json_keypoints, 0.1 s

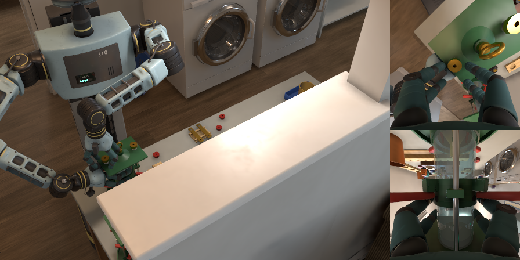R 414 -30 154, -17 95 -27, -98 -17 0, 67, tips 18 -41 131, 19 43 131, -19 39 131, -19 -37 131. L 438 -87 245, 0 0 -100, 47 89 0, 34, tips 19 25 131, 19 -25 131, -19 -25 131, -19 25 131. Base. Camera 1428 -197 1343, -64 29 -71, 42 91 -2
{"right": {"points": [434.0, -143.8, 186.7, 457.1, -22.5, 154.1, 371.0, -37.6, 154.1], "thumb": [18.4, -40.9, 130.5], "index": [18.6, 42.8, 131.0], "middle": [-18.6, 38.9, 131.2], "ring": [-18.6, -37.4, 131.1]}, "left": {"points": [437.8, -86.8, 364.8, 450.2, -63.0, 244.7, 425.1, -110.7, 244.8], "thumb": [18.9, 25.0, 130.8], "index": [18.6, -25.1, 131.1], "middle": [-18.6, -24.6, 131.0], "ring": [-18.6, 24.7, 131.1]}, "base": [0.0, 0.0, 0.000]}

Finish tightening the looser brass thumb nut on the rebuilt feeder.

{"right": {"points": [433.8, -145.0, 186.7, 449.6, -24.7, 155.1, 378.0, -37.3, 155.0], "thumb": [17.6, -8.6, 124.4], "index": [23.6, -7.2, 114.0], "middle": [-13.6, -8.3, 113.2], "ring": [-13.6, 7.6, 114.1]}, "left": {"points": [437.1, -87.0, 360.2, 447.8, -66.5, 240.2, 426.2, -107.6, 240.2], "thumb": [19.0, 18.5, 130.8], "index": [18.6, -18.1, 131.1], "middle": [-18.6, -17.6, 131.0], "ring": [-18.6, 17.7, 131.1]}, "base": [0.0, 0.1, 0.000]}
